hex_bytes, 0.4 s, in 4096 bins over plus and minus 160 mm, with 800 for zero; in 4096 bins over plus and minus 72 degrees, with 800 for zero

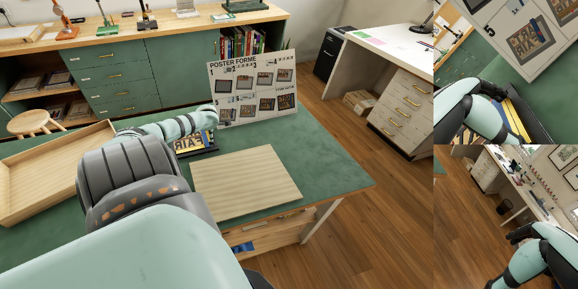R 462 414 -84, 0 100 0, 88 0 48, 81, tips 13 -10 103, 18 89 104, 3 90 105. L -55 640 661, 5 100 2, 28 1 -96, 79, tips 12 7 104, 18 -85 105, 3 -84 105. Base. Head 61 46. Camera 1475, -2 73 68, 100 3 0

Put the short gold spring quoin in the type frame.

80080080080080080000080080080080080080080080080081480B7AD8067D180F0007FF8187FD8008008008017D77FD800800800800800
